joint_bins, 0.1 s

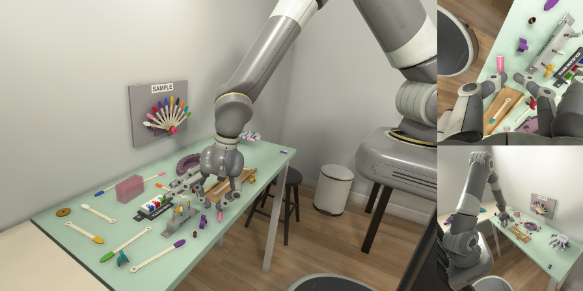R joints -39 37 7 114 -20 28 13, 429 369 31, 9 7 -99, 79 60 11, 11, tips 0 -18 175, 30 125 157, 0 17 178, -30 125 157. Torso joints 757. Camera 63 788 423, 61 -70 -37, -74 -67 6

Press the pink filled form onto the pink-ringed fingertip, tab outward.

128 128 128 128 128 128 128 21 128 128 128 128 128 128 128 128 128 128 128 128 128
